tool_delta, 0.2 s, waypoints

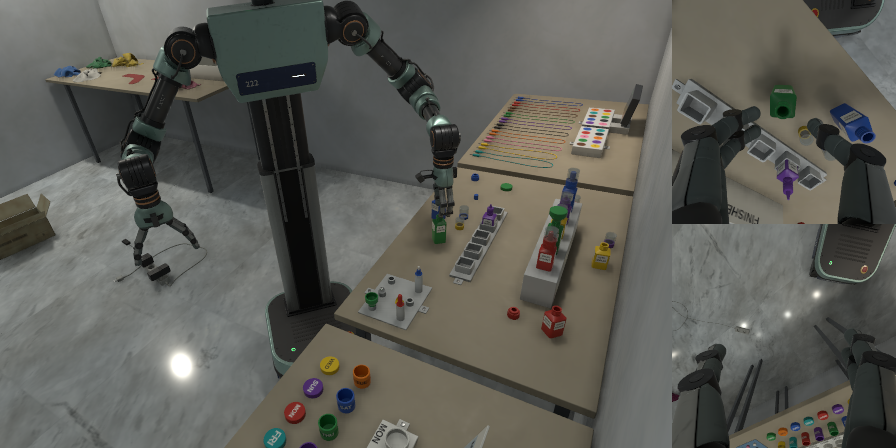R -512 675 961, 0 100 0, 90 0 44, 126, tips 0 -75 146, 12 74 147, -12 74 147. L 258 770 1218, 0 100 0, -10 0 100, 52, tips 0 35 146, 12 -34 146, -12 -34 146. Base. Camera 897, -5 55 83, 100 9 0

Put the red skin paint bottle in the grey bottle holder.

R500500500500500500500i500500500m500500500 L505499501500500500501t500500500i500500500m500500500 B500500500
